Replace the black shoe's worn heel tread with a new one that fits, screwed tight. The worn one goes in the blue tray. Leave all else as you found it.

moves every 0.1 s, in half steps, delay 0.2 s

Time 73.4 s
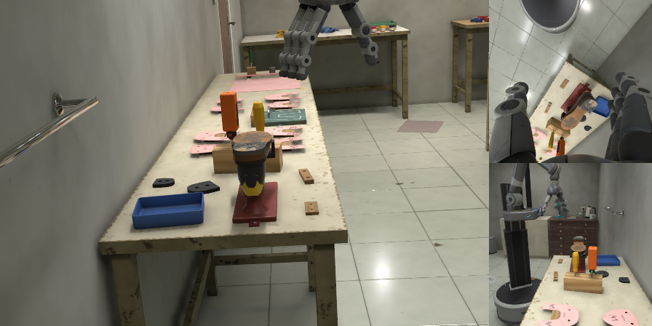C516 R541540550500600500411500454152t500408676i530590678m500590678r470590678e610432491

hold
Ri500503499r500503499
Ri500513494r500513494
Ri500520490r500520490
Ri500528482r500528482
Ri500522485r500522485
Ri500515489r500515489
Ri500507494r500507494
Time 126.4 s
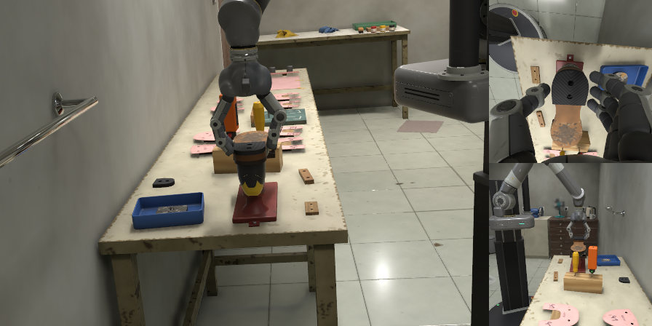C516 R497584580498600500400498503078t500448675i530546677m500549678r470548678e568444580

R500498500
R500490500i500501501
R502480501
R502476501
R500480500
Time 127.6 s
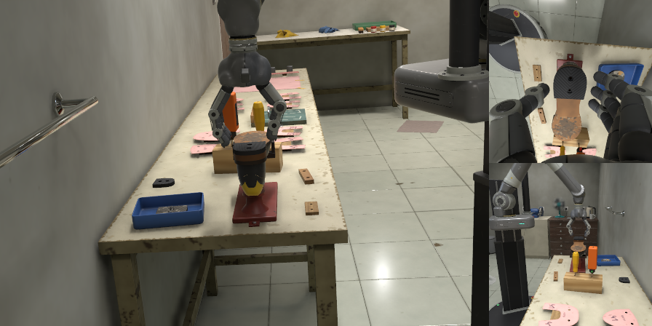C516 R497579580498600500400498503078t500448676i530550678m500549678r470549678e571442580

Rt500467502i500551494m500532501r500552494
Rt500468500i500555484m500532499r500556484
Rt500475497i500539484m500523497r500539484
Ri500522486r500522486
Rt500493498i500514489r500513490
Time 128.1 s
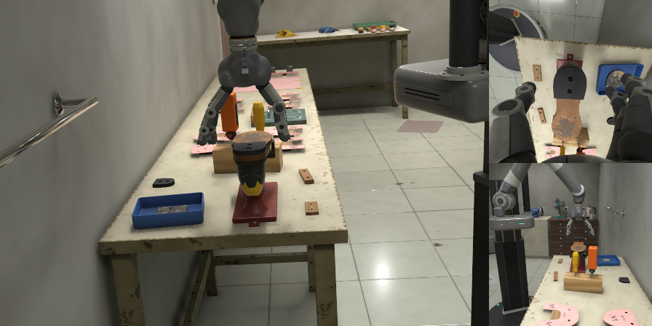C516 R497579580498600500400498503152t500412678i530614665m500588679r470615665e571442580

hold
R499498502t500502499m500496500
R488488504t500511500m500488500
R476478508t500511500r500503497
R453472515t500510499m500489499
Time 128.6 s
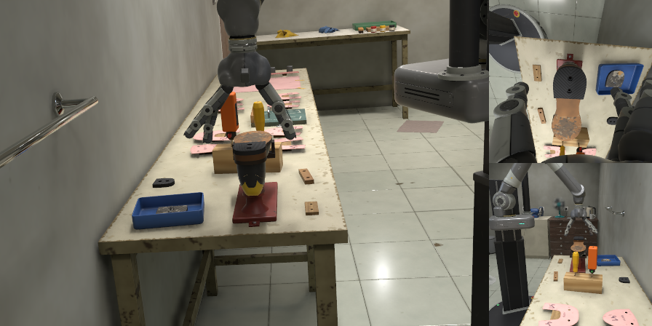C516 R495577581498600500400498503143t500415677i530625657m500581679r470622659e571443580

R431470523t500508499m500489499
R415474529t500507500m500489500
R409482532501498498500t500507500m500488500e445542505
R413498530t500507500m500487500e441550503
R420516525t500508499m500488500
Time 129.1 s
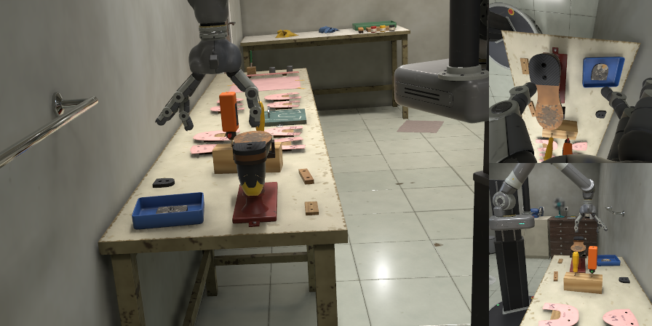C516 R474571588499600500400499502115t500426676i530625657m500564678r470621660e561450582

R430542525t500508499m500488500
R436564523t500508499m500488499
R443582519500500500500t500509500m500488495
R450590516t500509500m500488489
R457594516t500510500m500486483
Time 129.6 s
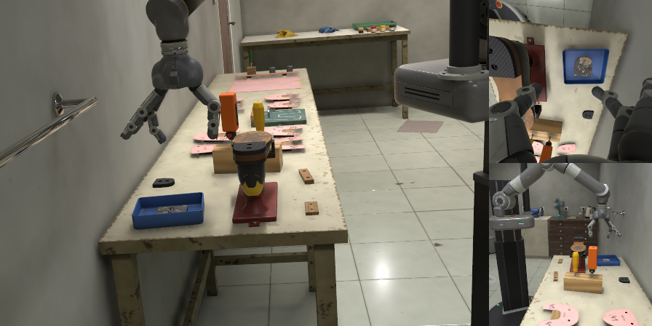C516 R456586594501600500400501502084t500437676i530625657m500545675r470621660e544469585

R463592514501498503500t500510500m500488487
R470584510t500510500m500489493
R480572506t500512493m500490498
R489556503t500512489m500489500
R497540501t500512485m500495500
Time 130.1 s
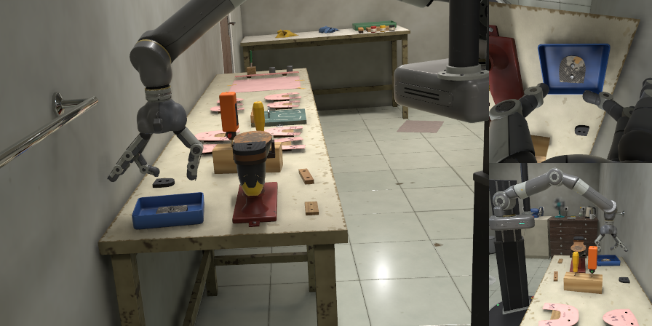C516 R448608597501600500400501502054t500451675i530625657m500528660r470621660e533491588

R500522500t500512487m500495500
Rt500510492
Rt500508497
Rt500506500
Rt500505500
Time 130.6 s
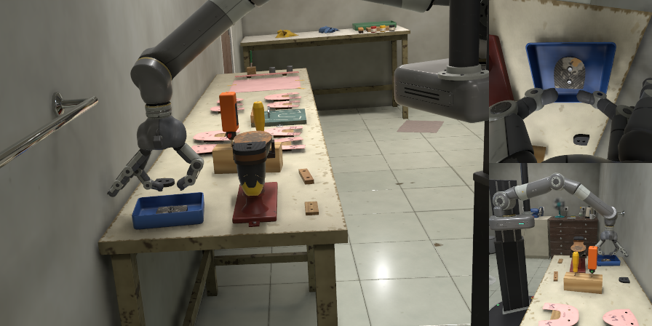C516 R447613598500600500400500502029t500468657i530625657m500520660r470621660e532494588

R501502498t500507500
R501516498
R501532498t500505500
R501540498t500501499i500498502m500495498r500503498
R501538498t500502500i500500501m500499500r500504497
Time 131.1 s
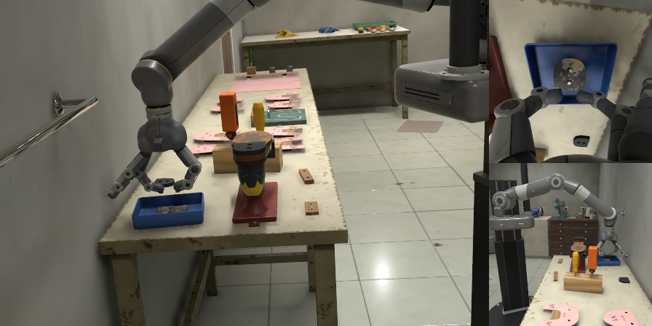C516 R447618597500600500400500502020t500477658i530625657m500520660r470621660e531497588

R502530501500500500500t500502499i500498501m500496498r500502498
R502522501t500501500i500500499m500502501r500502498
R500510500i500502498
Rm500503501r500503497
Ri500505496
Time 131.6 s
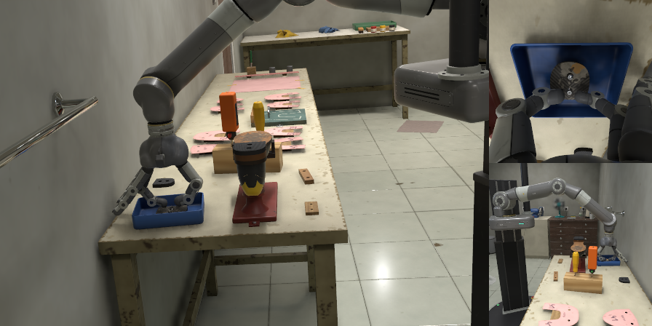C516 R447624597500600500400500502017t500478658i530620661m500518660r470622659e530502588

Ri500505496
Rt500504500i500502498m500496500r500503497
Rt500505500m500495500
Rm500495500r500503497
Rt500504500m500495500
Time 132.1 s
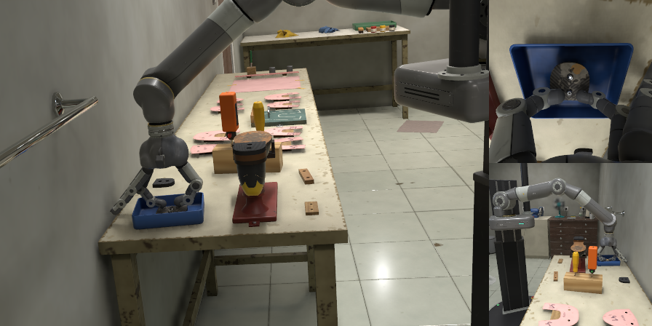C516 R447624597500600500400500502014t500480658i530623659m500517660r470622660e530502588

Rt500503500m500495500
Rt500503500m500495500
Rt500504500m500495500
Rt500504500m500495500
Rt500504500
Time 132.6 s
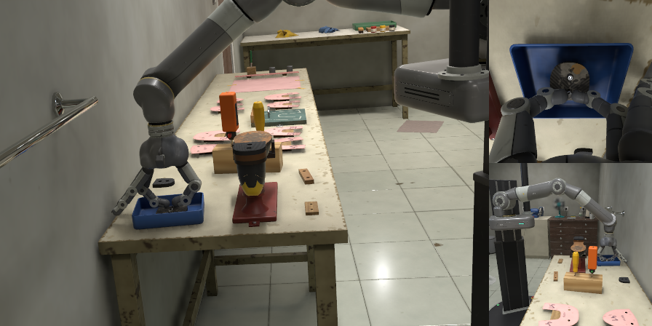C516 R447624597500600500400500502002t500485658i530622660m500510660r470621660e530502588

Rt500500499i500502498m500498498r500502498
Ri500500499r500501499
Ri500499501r500500499
Rr500500499
Rt500502499i500501499m500497499r500501499
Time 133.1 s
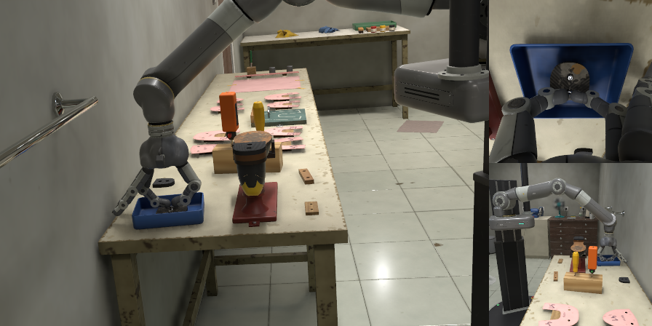C516 R447624597500600500400500502001t500485658i530619662m500509660r470619662e530502588

R500494500t500503498i500498501m500496498r500500499
R500486500t500504498i500495504r500499501
R502482501i500492506r500498502
R502482501i500492506r500499501
R500476500m500495498r500498501
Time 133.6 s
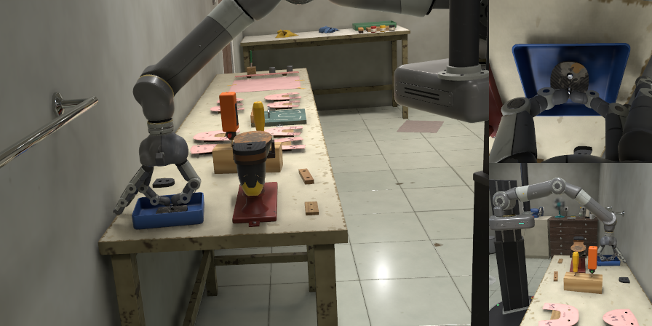C516 R447621597500600500400500502001t500485658i530614666m500509660r470613667e531500588

R500464500i500495503
R500450500
R500442500i500497502r500502499
R500448500i500496502
R500462500
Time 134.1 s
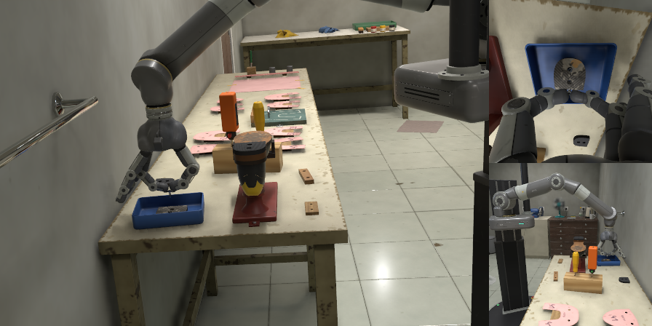C516 R447609597500600500400500502001t500485658i530607670m500509660r470607671e533493588

R501480498
Ri500497501
R502500501i500496502
hold
hold
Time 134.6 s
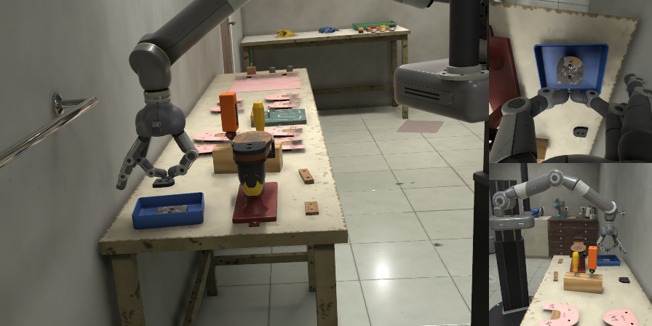C516 R447606597500600500400500502001t500485658i530602673m500509660r470609669e534489588

hold
R509480496
R522458495
R537438490500502500500
R553428486
R566428482500502500500
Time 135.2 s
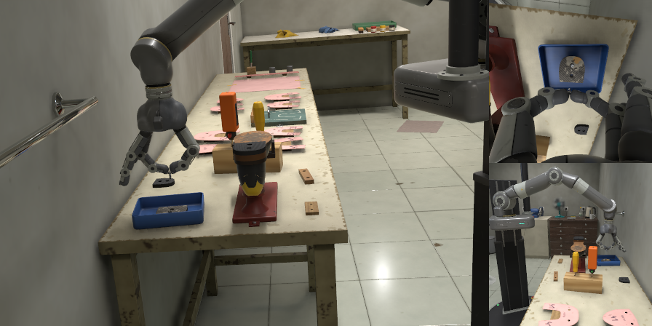C516 R451599596500600500400500502001t500485658i530600674m500509660r470609669e538480587

R577434480
R587444479499502497500
R592454478499502497500
R596466475499502497500e567430481
R597474474499502497500
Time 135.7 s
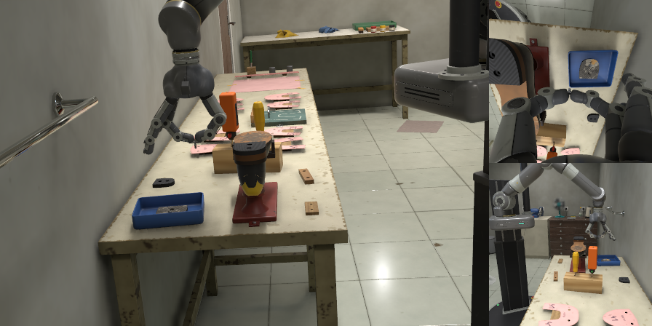C516 R471582591499600500400499504001t500485658i530600674m500509660r470609669e555455584

R590484477499502497500
R577494482
R552506488
R529512492
R509510496
